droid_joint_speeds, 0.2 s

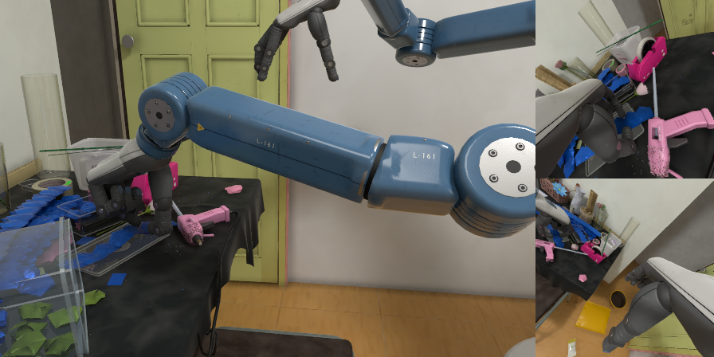R joints 72 39 -53 110 51 -99 54, 765 -172 1000, 0 0 -100, 100 0 0, 136, tips 21 -15 175, 30 148 177, 6 149 178, -18 150 173, -40 147 146. L joints 60 19 -35 54 50 -65 -15, 1004 215 769, 2 -1 -100, -87 49 -2, 14, tips 24 -41 155, 25 -89 157, 9 -64 90, -14 -61 80, -31 -59 73. Torso joints 248. Camera 681 947 1139, 13 -93 -33, -99 -13 0

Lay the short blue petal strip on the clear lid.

[0.00, 0.00, 0.00, 0.00, 0.00, 0.00, 0.00, 0.00, 0.000, 0.000, 0.000, 0.000, 0.000, 0.000, 0.000, 0.000, 0.000, 0.000, 0.000, 0.000, 0.000, 0.000, 0.000, 0.00, 0.00, 0.00, 0.00, 0.00, 0.00, 0.00, 0.89, 0.000, 0.007, 0.000, 0.000, -0.005, 0.000, 0.000, 0.000, 0.000, 0.000, 0.000, 0.000, 0.000, 0.000, 0.000, 0.000]
